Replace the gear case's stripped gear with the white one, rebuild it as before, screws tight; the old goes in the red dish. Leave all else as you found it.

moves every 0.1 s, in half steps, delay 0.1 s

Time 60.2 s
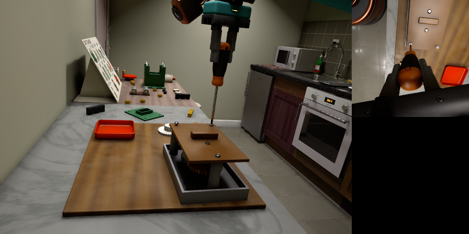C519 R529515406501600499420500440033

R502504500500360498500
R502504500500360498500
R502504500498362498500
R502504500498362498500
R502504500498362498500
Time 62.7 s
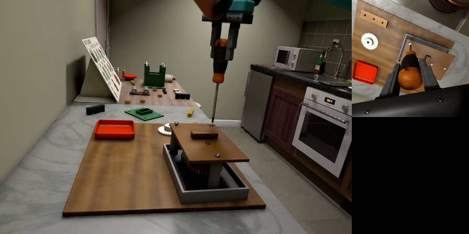C519 R529513406502600501563500423033

R502498500500636502500
R502496500502636500500
R502496498502636500500
R502498498502638500500
R502498498502638500500
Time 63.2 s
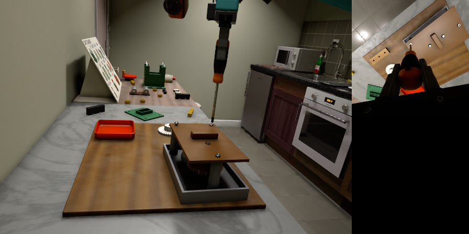C519 R529513406502600499469500405033

R504498498502636500500
R502496498502636500500
R502498498502636500500
R502498500502636500500
R502498500502636500500
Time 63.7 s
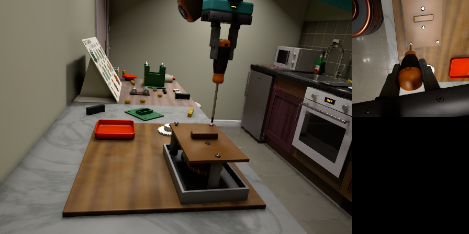C519 R529514406501600498403501476033

R502498500502636500500
R502498498502636500500
R502498498502636500500
R502496498500632500500
R502496500500596500500
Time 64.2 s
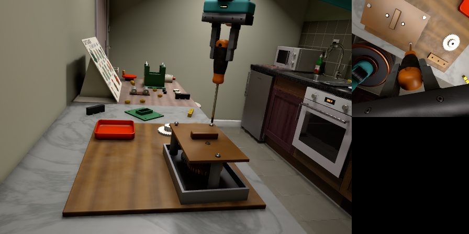C519 R529514406500600499427500569033

R502496500500552500500
hold
R502498498500504500500
hold
hold
R504500500
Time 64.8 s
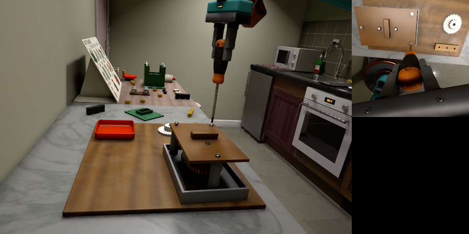C519 R529514406499600499453500588033

R504502500
R504506500500496500500
R502508498500482500500
R502506498500444500500
R504504500500404500500
